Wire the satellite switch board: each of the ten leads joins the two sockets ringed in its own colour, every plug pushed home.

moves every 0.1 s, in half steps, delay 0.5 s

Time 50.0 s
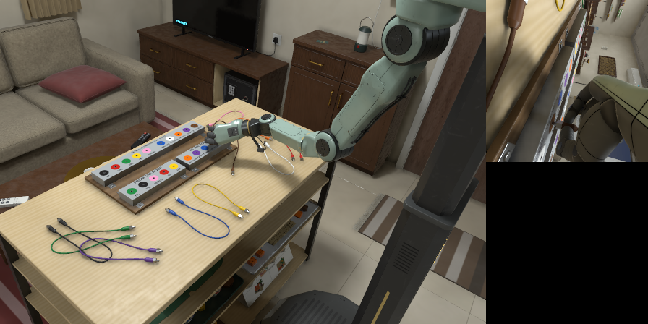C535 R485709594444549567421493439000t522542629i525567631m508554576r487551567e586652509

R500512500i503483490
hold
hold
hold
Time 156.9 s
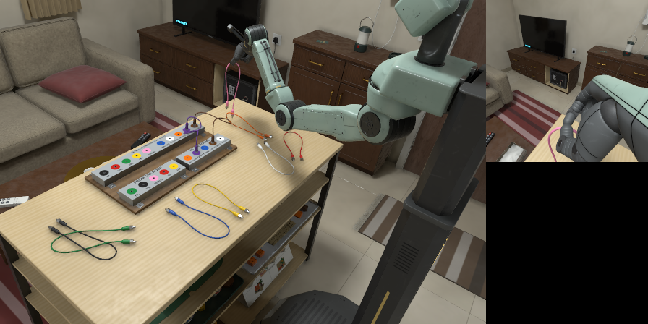C535 R502652660454586523539497592000t523545629i525561631m508554576r486551568e557656557

R586468467510496495500
R589474455510496493500
R587482445509496490500
R580490432507496490500
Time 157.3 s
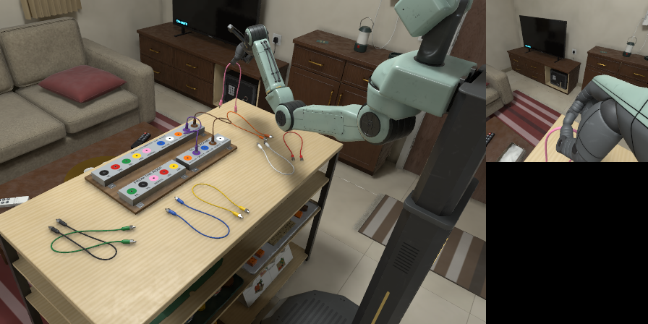C535 R503652659454586523539495592000t523545629i525561631m508554576r487551568e558657557

R574498426507496490500
R565502418507494490500
R557506411507494490500
R541508404507494490500
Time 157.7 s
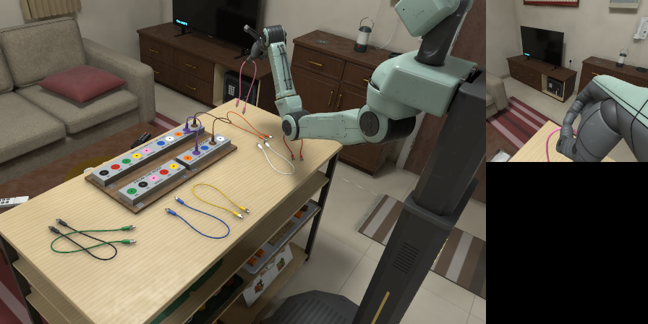C535 R523645651457585530536486592000t523545629i525561631m508554576r487551568e567669555

R524510397507494488500
R502510396507492490500
R484510397506488492500
R468510400506486492500
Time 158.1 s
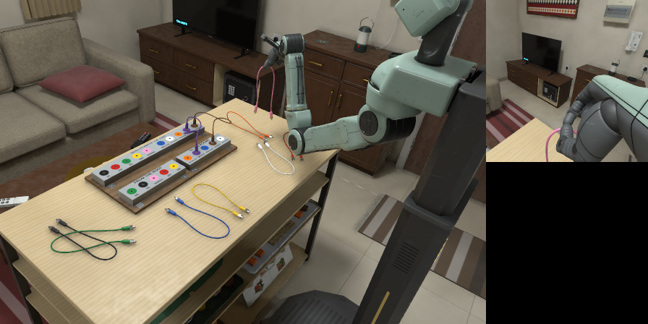C535 R537644636461586534532478592000t523545629i525561631m508554576r487551568e572678550

R453510405504486492500
R441510411502486494500
R435508414502486496500
R431508418502486496500
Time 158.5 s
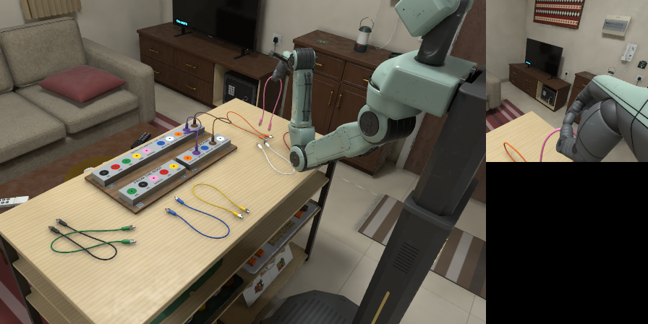C535 R543646615465586538526470592000t523545629i525561631m508554576r486551568e573689539

R430508420500484496500
R430508420500484496500
R432508420500484496500
R435506418500484496500
